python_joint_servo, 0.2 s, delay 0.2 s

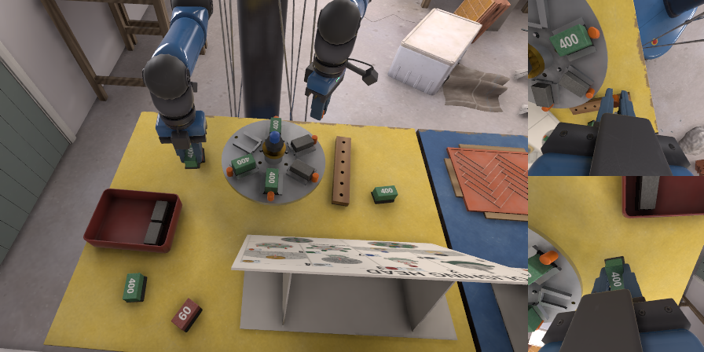R joints 11 -2 105 0 -103 -2, 416 -281 86, 0 0 -100, -15 -99 1, 26. L joints -31 -1 112 0 -111 -105, 374 41 127, 0 0 -100, -70 72 0, 14. Torso joints 773. Base. Camera 866 -205 645, -54 12 -84, 20 98 1
right.servo_j([0.189, -0.033, 1.834, -0.005, -1.801, -0.042])
right.gripper.move(0.026)
left.servo_j([-0.536, -0.016, 1.946, 0.000, -1.932, -1.835])
left.gripper.move(0.014)
torso.move(0.773)
base.move(0.000, 0.000, 0.000)

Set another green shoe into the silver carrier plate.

right.servo_j([0.106, -0.092, 1.955, 0.000, -1.862, -0.256])
right.gripper.move(0.001)
left.gripper.move(0.000)
